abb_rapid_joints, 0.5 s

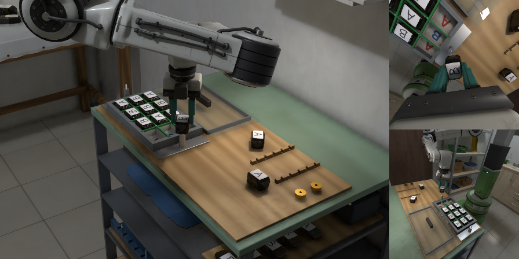R joints 34 75 -108 111 -111 79 25, 663 154 127, 0 0 -100, 84 -55 0, 37. Torso joints 494. Base. Camera 73 -993 871, 41 75 -52, 88 -47 1
MoveAbsJ [33.8,75.0,-108.3,111.0,-111.1,78.9,24.9], vmax, fine, tool0;
g_MoveTo 36.5;
Set_torso [493.6];
Set_base [0.0,0.0,0.0];

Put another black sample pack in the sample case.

MoveAbsJ [24.6,76.2,-108.2,105.8,-108.8,76.9,6.9], vmax, fine, tool0;
g_MoveTo 34.4;
